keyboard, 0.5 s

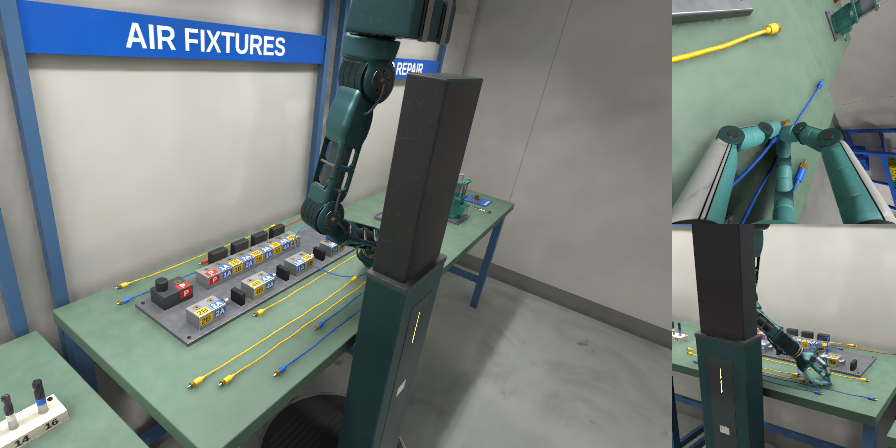R 254 703 1287, 50 56 66, 86 -42 -30, 3, tips 0 -13 152, 2 1 146, -12 7 151. Base. Camera 730, 5 41 91, 99 -12 0

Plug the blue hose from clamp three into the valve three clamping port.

> r26 x3
